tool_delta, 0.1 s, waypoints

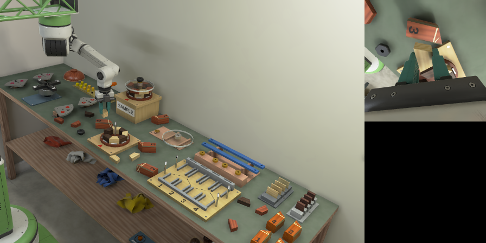R -342 1003 1897, 0 100 0, 89 0 47, 29. Base. Camera 1126, 5 48 88, 100 -10 0

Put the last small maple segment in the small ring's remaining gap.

R411476510500500533491 B500500500
